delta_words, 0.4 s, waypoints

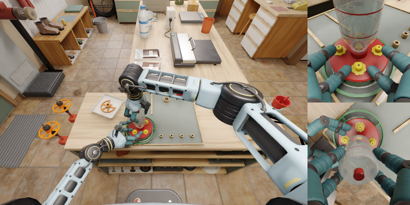R -69 511 323, 0 100 0, 62 0 78, 39, tips 19 -27 130, 19 28 131, -19 27 131, -19 -27 130. L -99 613 293, 62 45 64, 72 1 -70, 66, tips 19 42 131, 19 -41 131, -19 -20 132, -19 22 131. Base. Head 0 53. Camera 685, 0 80 61, 100 0 0

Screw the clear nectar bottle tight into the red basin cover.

R down 1 away 1 cw 62 close 15t499521493i500466486m500467486r500533486 L right 1 down 7 tipnear 1 open 1t500500500i500500500m500499501r500501501 B500500500
